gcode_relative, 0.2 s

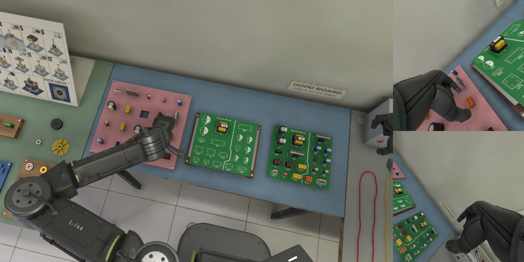R 439 -199 356, 0 0 -100, 97 26 0, 29, tips 13 10 104, 12 68 105, 6 37 63, -8 34 56, -18 32 50. L 439 297 62, 0 0 -100, -100 1 0, 26, tips 13 -11 104, 13 -62 106, 5 -37 62, -9 -34 56, -18 -33 50. Base. Camera 152 145 1009, 31 7 -95, 22 -98 0

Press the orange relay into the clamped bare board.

T2 G91 G1 X0.4 Y-0.4 Z-5.3 A0.0 B0.0 C0.0 S19.5
T2 M100 (thumb) 0.0 1.1 -0.3
T2 M100 (index) 0.1 3.4 -1.0
